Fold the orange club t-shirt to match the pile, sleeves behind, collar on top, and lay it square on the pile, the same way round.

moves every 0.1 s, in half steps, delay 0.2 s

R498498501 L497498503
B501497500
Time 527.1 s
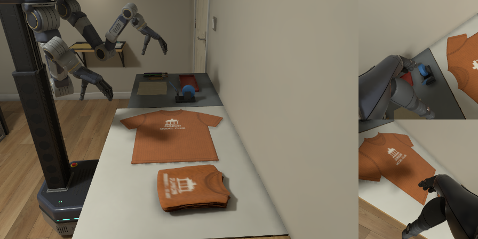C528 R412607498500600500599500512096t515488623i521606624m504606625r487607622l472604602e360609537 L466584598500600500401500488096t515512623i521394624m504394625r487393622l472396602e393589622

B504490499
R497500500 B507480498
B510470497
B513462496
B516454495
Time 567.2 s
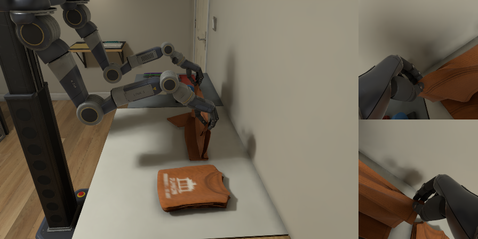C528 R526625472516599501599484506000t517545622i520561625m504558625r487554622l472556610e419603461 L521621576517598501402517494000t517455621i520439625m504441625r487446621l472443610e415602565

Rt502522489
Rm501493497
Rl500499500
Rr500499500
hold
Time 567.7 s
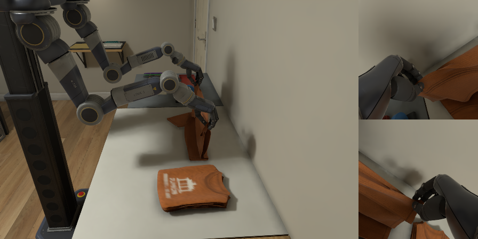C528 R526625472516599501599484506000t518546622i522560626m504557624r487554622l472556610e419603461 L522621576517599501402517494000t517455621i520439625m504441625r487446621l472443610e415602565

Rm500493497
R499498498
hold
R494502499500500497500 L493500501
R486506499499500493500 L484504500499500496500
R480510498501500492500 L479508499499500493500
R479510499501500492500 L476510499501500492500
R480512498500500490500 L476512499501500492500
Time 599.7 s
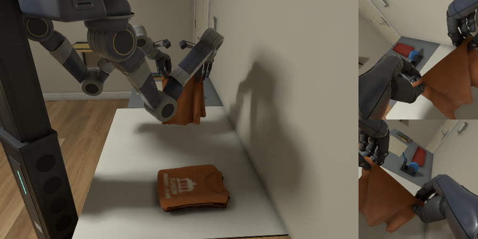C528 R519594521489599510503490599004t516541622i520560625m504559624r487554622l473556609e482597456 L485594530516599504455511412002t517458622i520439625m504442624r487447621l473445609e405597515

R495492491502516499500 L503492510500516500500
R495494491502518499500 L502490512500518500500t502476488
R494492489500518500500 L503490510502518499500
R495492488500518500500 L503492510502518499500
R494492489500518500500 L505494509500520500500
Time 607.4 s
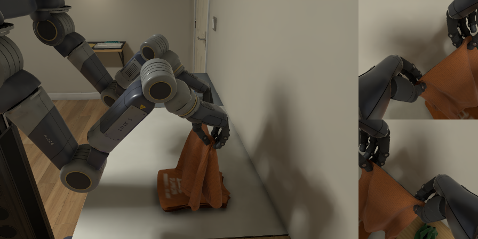C528 R519590391507599515594488532004t511541622i520559626m504561625r487554622l473554609e441601375 L516590426511598486401512512001t521458622i522440626m505444624r487448621l473446609e440594475

R540498529 L540498529t498476488
R537498526 L537498526
R536498525 L536500525
R535498523 L534500526
R533498525 L533500525
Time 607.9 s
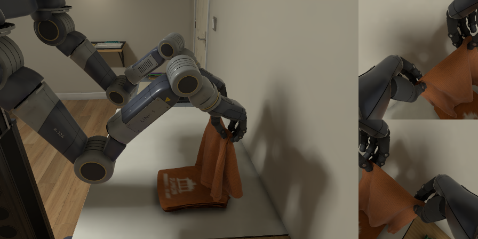C528 R531590399507599515594488533004t511541622i520559626m504561625r487554622l473554609e448596377 L527590434510599486401512511001t521458622i522440626m505444624r487448621l473446609e444591477

R532500523 L531500521
R529500520500498500500 L529500520
R528500518 L526500520
R526500515 L524498517
R524500514 L523500515
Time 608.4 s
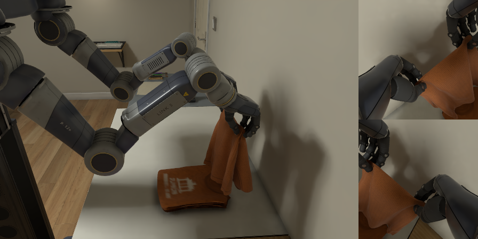C528 R541591405506599515594489534004t511541622i520559626m504561625r487554622l473554609e454592380 L537591440510599486401512511001t521458622i522440626m505444624r487448621l473446609e447588479

R520500512 L523500512502498499500
R519500510 L519500510
R519502508 L516502507
R517502504500500497500 L516504507499500498500
R514506504 L515506506
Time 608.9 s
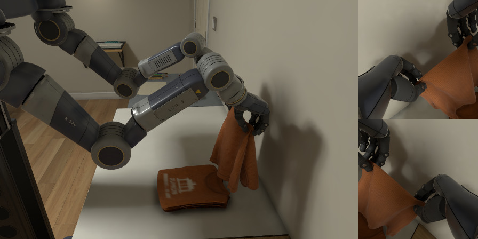C528 R548591408506599515594489534004t511541622i520559626m504561625r487554622l473554609e457588381 L543591443510599487401512510001t521458622i522440626m505444624r487448621l473446609e450585480

R514512504 L514510504
R514518504 L513516503500500497500
R511520504500500497500 L513520503
R511522504 L511524504
R510524502500500497500 L510524502500500497500
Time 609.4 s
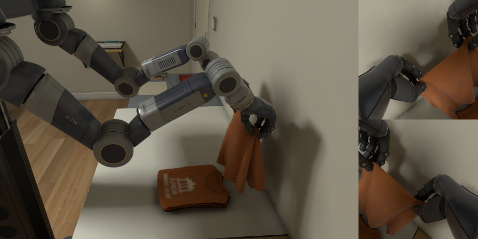C528 R553595409507599515593488534004t511541622i520559626m504561625r487554622l473554609e459587381 L548595445512598487401513510001t521458622i522440626m505444624r487448621l473446609e451583480

R507522502 L507524502
R504520502500500497500 L504520502500500497500
R501516502502500496500 L501516502500500497500
R497512500 L497512500502500496500
R492508499500502497500 L492508499
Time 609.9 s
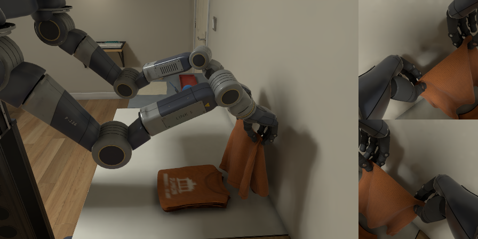C528 R556601410510598516593485534004t512541622i520559626m504561625r487554622l473554609e458588381 L551601445513598487402515510001t521457622i522440626m505444624r487448621l473446609e450585480

R486504499 L487504500500500497500
R482504500500500497500 L482504500499500496500m500507497
R477504498 L477504498
R475504498500500497500 L475504498500500497500
R472504497500500497500 L472504497
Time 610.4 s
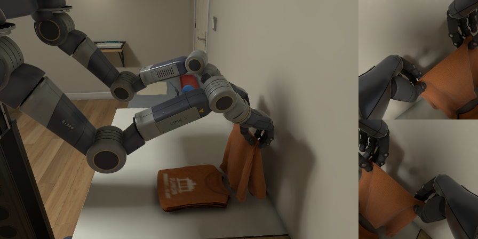C528 R553604410512598516593483533004t511541622i520559626m504561625r487554622l473554609e454591381 L549604445516598487402518510001t521457622i522440626m504444624r487448621l473446609e447588480

R472504497500500497500 L471504496500500497500
R472504497500500497500 L472504497
R472504497500500497500 L472506497500500497500
R473506496500500497500 L475506498
R475506498500500497500 L475506498500500497500
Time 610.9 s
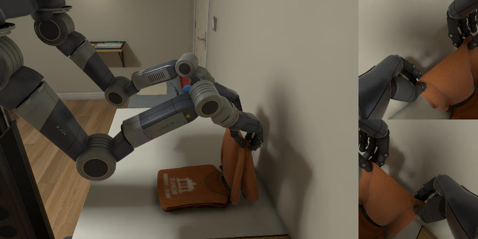C528 R546605409515598516592481533004t512541622i520559626m504561625r487554622l473554609e448596380 L542605444519597488403520510001t521457622i522440626m504444624r487448621l473446609e441593480

R475506498500500497500 L475506498500500497500
R475508498500500497500 L475508498500500497500
R475508498502500496500 L475508498502500496500
R473508496501500494500 L473508496
R473510496 L473510496500500497500
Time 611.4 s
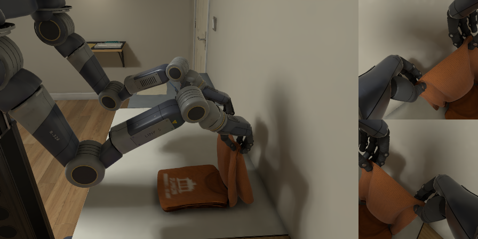C528 R540608408518597517592478533004t512541622i520559626m504561625r487554622l473554609e441600379 L536607443521597488403523510001t521457622i522440626m504444624r487448621l473446609e435598480

R473510496500500497500 L473512496499500496500
R472510497500500497500 L472510497501500494500
R472510497502500496500 L472510497
R480506498 L480506498500502497500
L492502499
